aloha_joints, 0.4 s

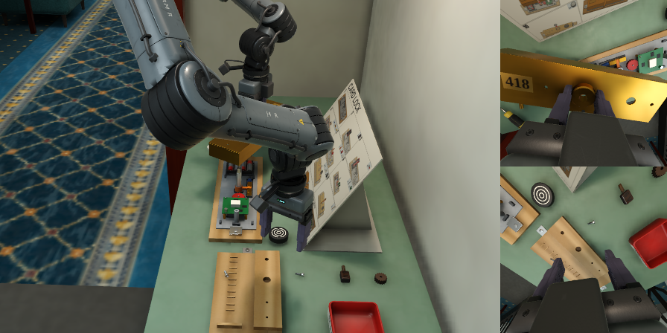R joints 30 48 -71 95 -60 -37 59, 330 -266 131, -1 0 -100, 87 -50 -1, 74. L joints 23 36 -64 109 -84 -54 116, 262 153 185, 0 0 -100, -50 -87 0, 42. Torso joints 742. Base. Camera 262 -1110 849, -1 84 -54, 100 2 2
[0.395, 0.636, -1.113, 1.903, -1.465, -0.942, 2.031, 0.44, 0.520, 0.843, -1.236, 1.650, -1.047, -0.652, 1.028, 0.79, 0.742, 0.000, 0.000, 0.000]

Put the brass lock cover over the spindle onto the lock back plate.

[0.586, 0.416, -1.447, 1.826, -1.464, -0.936, 2.783, 0.32, 0.520, 0.842, -1.236, 1.650, -1.047, -0.653, 1.029, 0.79, 0.741, 0.000, 0.000, 0.000]
